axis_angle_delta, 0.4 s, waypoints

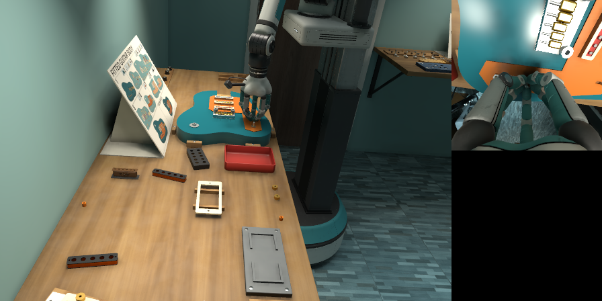R 355 426 59, 0 0 -100, -74 -67 0, 11, tips 0 -12 146, 13 -4 146, 9 11 146, -8 12 146, -12 -4 146. Base. Camera 600 1634 600, -11 -87 -49, -99 9 7

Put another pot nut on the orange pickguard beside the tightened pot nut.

position: 0.0 0.0 -0.1; rotation: -0.81 0.57 -0.12 0.1; gripper: 1.4; thumb: 0.0 -0.2 -0.1; index: 0.2 0.0 0.0; middle: 0.0 0.1 0.0; ring: 0.0 0.1 0.0; little: -0.2 0.0 -0.1
base: 0.0 0.0 0.0
